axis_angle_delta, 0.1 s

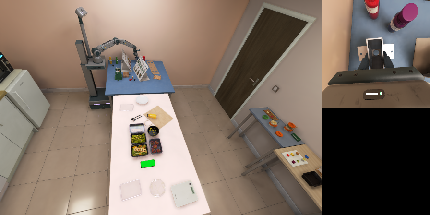R 755 239 115, 23 4 -97, 22 -98 1, 37. Base. Camera 398 -2323 1430, 27 64 -72, 96 -26 13

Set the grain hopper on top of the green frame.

position: -2.6 -3.3 3.9; rotation: 0.02 -0.08 -1.00 1.1; gripper: 2.7
base: 0.0 0.0 0.0
